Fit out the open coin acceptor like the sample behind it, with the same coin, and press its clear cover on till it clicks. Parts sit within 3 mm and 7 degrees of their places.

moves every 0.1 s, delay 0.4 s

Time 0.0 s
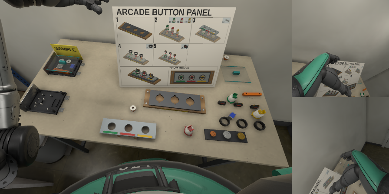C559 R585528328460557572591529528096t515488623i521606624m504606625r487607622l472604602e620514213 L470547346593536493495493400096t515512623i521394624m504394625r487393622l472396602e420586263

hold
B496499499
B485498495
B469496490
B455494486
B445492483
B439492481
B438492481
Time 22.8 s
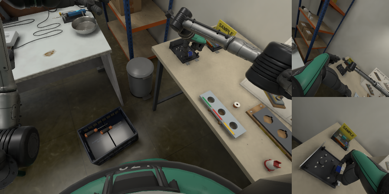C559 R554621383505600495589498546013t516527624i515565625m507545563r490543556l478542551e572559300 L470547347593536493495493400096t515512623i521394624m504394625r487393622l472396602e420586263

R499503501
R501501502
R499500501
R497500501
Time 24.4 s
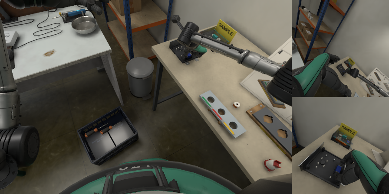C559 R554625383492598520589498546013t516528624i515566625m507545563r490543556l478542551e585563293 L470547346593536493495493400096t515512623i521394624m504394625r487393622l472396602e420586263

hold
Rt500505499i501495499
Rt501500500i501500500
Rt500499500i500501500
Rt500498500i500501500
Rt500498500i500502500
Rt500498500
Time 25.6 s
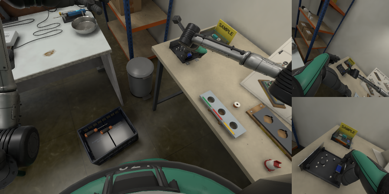C559 R555625383491597521589498546017t516525624i515569625m507545563r490543556l478542551e585563292 L470547346593536493495493400096t515512623i521394624m504394625r487393622l472396602e420586263

R501484498m500499505r500499502l500500503
R503479495t499499500i500501500m500499507r500498506l500499504
R506477490m500499507r500499504l501498506
R507480487m499500505
R506485488r500500502l501499502
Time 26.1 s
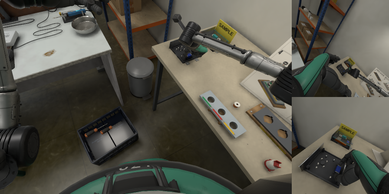C559 R554623383491597521589498546018t516524624i515569625m507545564r490542556l478542551e586562292 L470547346593536493495493400096t515512623i521394624m504394625r487393622l472396602e420586263

R503491492m500500502l500500502
Rr500500502
Rr500500502
Rr500500502l501500501
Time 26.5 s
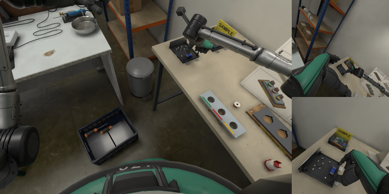C559 R556615379491597521589498546018t515523624i515570625m507543572r490541561l478540557e591560291 L470547346593536493495493400096t515512623i521394624m504394625r487393622l472396602e420586263

Rr500500502
Rt500498500i500502500r500500502
R499498497500498500500l500499500
R497496493501496501500
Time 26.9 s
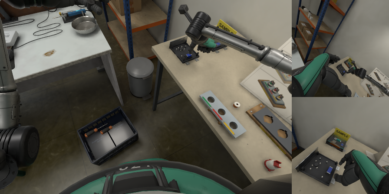C559 R557613377491597521589498546019t515523624i515571625m507543574r490541563l478540559e593559289 L470547346593536493495493400096t515512623i521394624m504394625r487393622l472396602e420586263

R494494488503492503500
R491492483505488505500
R489490478506485506500e527490480
R487490475506484506500
R484491473504482506500
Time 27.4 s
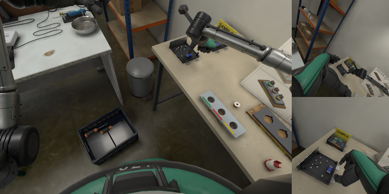C559 R557612376490597521587498548021t515522624i515572625m507543574r490540566l478539560e594559289 L470547346593536493495493400096t515512623i521394624m504394625r487393622l472396602e420586263

R483492471502481505500
R483494471501480503500
R483496471501480503500
R482498474501480503500
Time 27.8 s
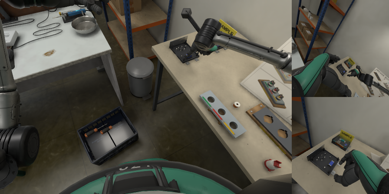C559 R551608367478594526575499566022t515521624i515573625m507543574r490540566l478539560e606555279 L470547346593536493495493400096t515512623i521394624m504394625r487393622l472396602e420586263

R482499478501481503500
R482500483501481502500
R482500486501480501500
R483500482501482500500
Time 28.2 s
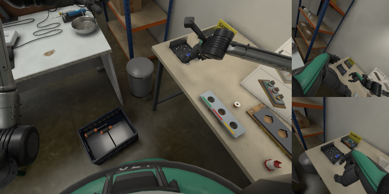C559 R544606356468592521555500584022t515521624i515573625m507543574r490540566l478539560e613550271 L470547346593536493495493400096t515512623i521394624m504394625r487393622l472396602e420586263

R486499477501485500500
R490499473501489501500
R493499474501492501500
R495500480500495501500
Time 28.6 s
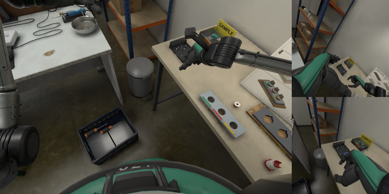C559 R536606349462591513530499595022t515521624i515573625m507543574r490540566l478539560e615548268 L470547346593536493495493400096t515512623i521394624m504394625r487393622l472396602e420586263

R497500487500496501500
hold
hold
hold
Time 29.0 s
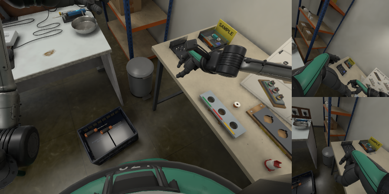C559 R532606340460591509517498599022t515521624i515573625m507543574r490540566l478539560e618546265 L470547346593536493495493400096t515512623i521394624m504394625r487393622l472396602e420586263

B500500499
B500500493
B500500484
R500500500 B500500475
B500500467
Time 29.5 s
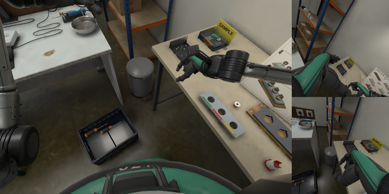C559 R531606336459591507514498599022t515521624i515573625m507543574r490540566l478539560e619545263 L470547346593536493495493400096t515512623i521394624m504394625r487393622l472396602e420586263

B499500458
B499500450
B499499443
B500499436
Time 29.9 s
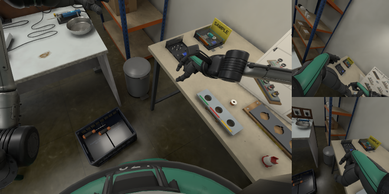C559 R531606336459591507514498599022t515521624i515573625m507543574r490540566l478539560e619545262 L470547346593536493495493400096t515512623i521394624m504394625r487393622l472396602e421586264

B499500429
B499500424
B499500420
B500500416
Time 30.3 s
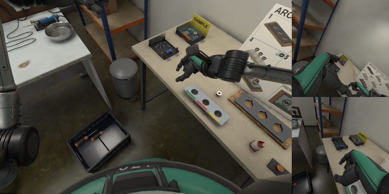C559 R531606336459591507514498599022t515521624i515573625m507543574r490540566l478539560e620545261 L470547346593536493495493400096t515512623i521394624m504394625r487393622l472396602e422586265

B499500412
B499499411
B499499410
B499500410
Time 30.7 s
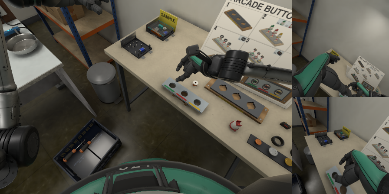C559 R531606336459591507514498599022t515521624i515573625m507543574r490540566l478539560e619545263 L470547346593536493495493400096t515512623i521394624m504394625r487393622l472396602e421586263

B499500410
B499500412
B499500414
B499500418
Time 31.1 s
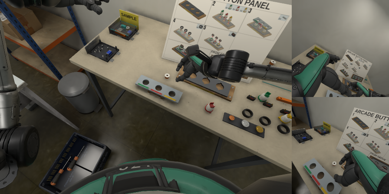C559 R531606336459591507514498599022t515521624i515573625m507543574r490540566l478539560e620545259 L470547346593536493495493400096t515512623i521394624m504394625r487393622l472396602e422586265

B499499423
B500499428
B499500433
B499500440
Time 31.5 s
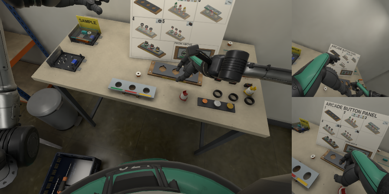C559 R531606336459591507514498599022t515521624i515573625m507543574r490540566l478539560e619545263 L470547346593536493495493400096t515512623i521394624m504394625r487393622l472396602e420586263

B499500448
B500500455
B500500463
B500499472
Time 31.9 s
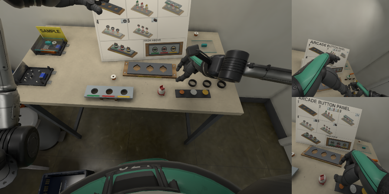C559 R531606336459591507514498599022t515521624i515573625m507543574r490540566l478539560e619545261 L470547346593536493495493400096t515512623i521394624m504394625r487393622l472396602e421586264

B500500481
B500500489
hold
hold
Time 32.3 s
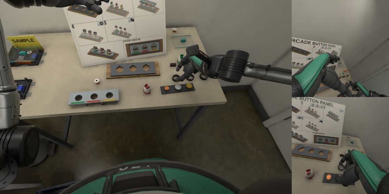C559 R531606336459591507514498599022t515521624i515573625m507543574r490540566l478539560e619545263 L470547346593536493495493400096t515512623i521394624m504394625r487393622l472396602e420586263

hold
R503503500
R505507499
R506516499500499500500
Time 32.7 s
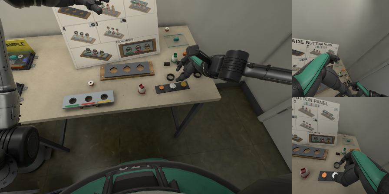C559 R531606336459591507514498599022t515521624i515573625m507543574r490540566l478539560e619545263 L470547346593536493495493400096t515512623i521394624m504394625r487393622l472396602e420586263

R505523499500498500500
R504524500
R502520500500499501500
R501514500
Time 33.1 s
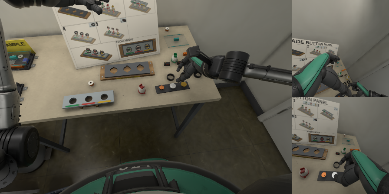C559 R532607336459591507514498599022t515521624i515573625m507543574r490540566l478539560e619545263 L470547346593536493495493400096t515512623i521394624m504394625r487393622l472396602e420586263

R501510499
hold
R500501500
hold
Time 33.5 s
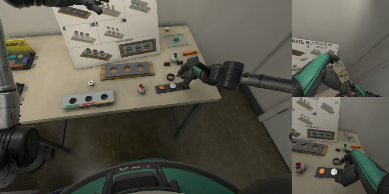C559 R534616336458591506511498599022t515521624i515573625m507543574r490540566l478539560e618548262 L470547346593536493495493400096t515512623i521394624m504394625r487393622l472396602e420586263

hold
hold
R499500500500502500500
R498501500500504500500
R496503500500507500500
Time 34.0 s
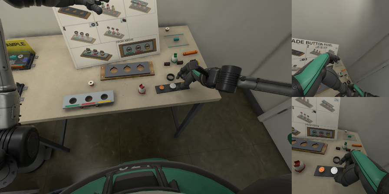C559 R534618336458591506511498599022t515521624i515573625m507543574r490540566l478539560e618548263 L470547346593536493495493400096t515512623i521394624m504394625r487393622l472396602e420586263

R495504500500509499500
R495504500500510499500
R495504500500510500500
R496505500500510500500
R496505500500509500500
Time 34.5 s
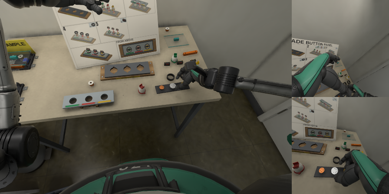C559 R533619336458590508516498599022t515521624i515573625m507543574r490540566l478539560e617550263 L470547346593536493495493400096t515512623i521394624m504394625r487393622l472396602e420586263

R497505500500507500500
R497505500500505499500
R498508500
R499509500
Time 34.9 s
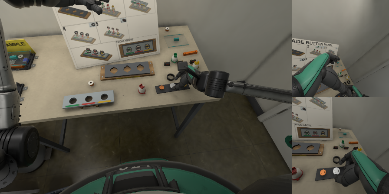C559 R531621337460591515532499595022t515521624i515573625m507543574r490540566l478539560e614556266 L470547346593536493495493400096t515512623i521394624m504394625r487393622l472396602e420586263

R500508500
R500505500
hold
hold
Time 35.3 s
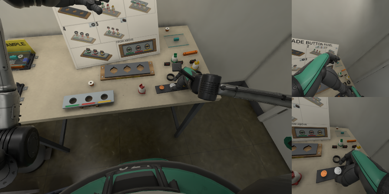C559 R531623337462591517537498593022t515521624i515573625m507543574r490540566l478539560e612558267 L470547346593536493495493400096t515512623i521394624m504394625r487393622l472396602e420586263

hold
Rt500505500i500495500
hold
Rt500505500i500495500
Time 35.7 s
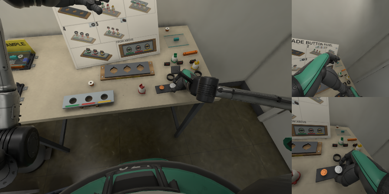C559 R530626337462591517537498593022t515521624i515573625m507543574r490540566l478539560e612560267 L470547346593536493495493400096t515512623i521394624m504394625r487393622l472396602e420586263

Rt500501500i500498500
Rt500502499i500497499m500500499r500500499l501501499
Rm500500498r500500498l501501498
R500498500m500500497r500500497
R500494500t500502500i500498500l500500498
R500488500i500499500
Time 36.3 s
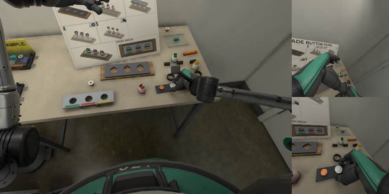C559 R530626337462591517537498593017t515525625i515569626m507543574r490540566l478539559e612559267 L470547346593536493495493400096t515512623i521394624m504394625r487393622l472396602e420586263

R500484500
R500479500i500499500
R500474500i500498500e505487502
R500472500e505486502
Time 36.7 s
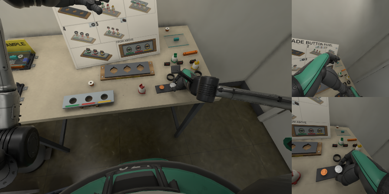C559 R530625337462591517537498593014t515526624i516567625m507543571r490540563l479540557e612559267 L470547346593536493495493400096t515512623i521394624m504394625r487393622l472396602e420586263

R500473500t500502500
R500478499
R500483500
R500490500t500503500i500497500
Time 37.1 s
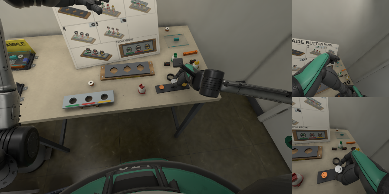C559 R530617337462591517537498593013t515527624i516567625m507543571r490540563l478539557e613556267 L470547346593536493495493400096t515512623i521394624m504394625r487393622l472396602e420586263

Ri500497499
hold
Rt500503499i500496499
Rt500504499
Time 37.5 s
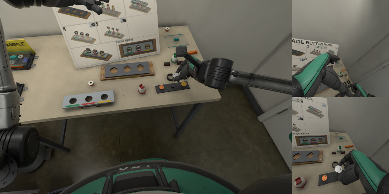C559 R530607337462591517537498593013t515527624i515566625m507543571r490540563l478539557e615552267 L470547346593536493495493400096t515512623i521394624m504394625r487393622l472396602e420586263

hold
B500500503
B500500510
B500500520
